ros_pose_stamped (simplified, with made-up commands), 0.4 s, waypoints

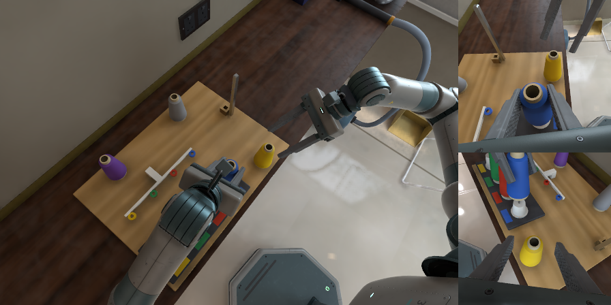R 501 -239 149, 33 58 -74, 87 -50 0, 74. L 535 -80 173, 18 -68 -71, -97 -26 0, 45. Base. Camera 408 118 791, 24 -33 -91, -72 -69 6
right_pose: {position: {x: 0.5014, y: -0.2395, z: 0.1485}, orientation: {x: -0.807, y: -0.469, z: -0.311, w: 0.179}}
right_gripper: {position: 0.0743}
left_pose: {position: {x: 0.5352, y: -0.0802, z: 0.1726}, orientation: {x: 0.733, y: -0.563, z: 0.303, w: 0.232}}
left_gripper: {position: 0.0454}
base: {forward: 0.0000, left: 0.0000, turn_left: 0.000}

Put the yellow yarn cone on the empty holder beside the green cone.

right_pose: {position: {x: 0.5101, y: -0.2236, z: 0.1099}, orientation: {x: -0.809, y: -0.466, z: -0.312, w: 0.178}}
left_pose: {position: {x: 0.5360, y: -0.0820, z: 0.1288}, orientation: {x: 0.733, y: -0.563, z: 0.303, w: 0.232}}
left_gripper: {position: 0.0354}
base: {forward: -0.0001, left: -0.0001, turn_left: 0.000}
